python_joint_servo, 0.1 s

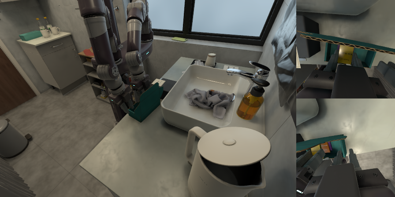R joints 46 31 6 127 35 21 -72, 304 -380 88, 13 16 -98, -13 -98 -18, 24. L joints -64 39 39 52 -15 43 66, 326 -261 72, 21 -3 -98, -14 -99 0, 43. Torso joints 695. Base. Camera 667 -736 559, -43 63 -64, 86 51 -7
right.servo_j([0.810, 0.541, 0.107, 2.222, 0.613, 0.358, -1.251])
right.gripper.move(0.024)
left.servo_j([-1.111, 0.683, 0.681, 0.912, -0.261, 0.754, 1.150])
left.gripper.move(0.043)
torso.move(0.695)
base.move(0.000, 0.000, 0.000)

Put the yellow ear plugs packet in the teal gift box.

right.servo_j([0.810, 0.540, 0.107, 2.223, 0.613, 0.358, -1.251])
left.servo_j([-1.107, 0.755, 0.677, 0.873, -0.270, 0.722, 1.158])
left.gripper.move(0.041)
